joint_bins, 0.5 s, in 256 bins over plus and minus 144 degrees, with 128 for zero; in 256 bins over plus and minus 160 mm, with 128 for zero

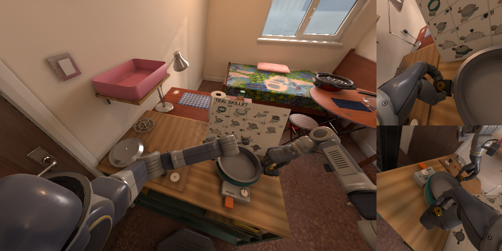R joints 45 65 -69 53 95 -97 -100, 516 -271 104, 1 1 -100, -27 96 1, 32, tips 15 23 124, 24 70 126, 6 70 125, -10 40 66, -22 39 59. L joints 2 49 -64 82 6 -104 85, 520 13 104, 0 0 -100, -86 -50 0, 32, tips 15 -23 124, 23 -70 125, 6 -71 126, -10 -40 66, -22 -39 59. Torso joints 609. Base. Camera 113 23 675, 69 21 -69, 30 -96 0

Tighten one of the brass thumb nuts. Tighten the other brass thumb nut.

127 128 128 127 128 128 128 43 128 133 128 128 119 128 129 122 128 128 128 128 128 128 128 128 128 128 128 128 128 128 47 128 123 128 128 136 128 128 135 127 128 128 128 128 128 128 128 128 128 128
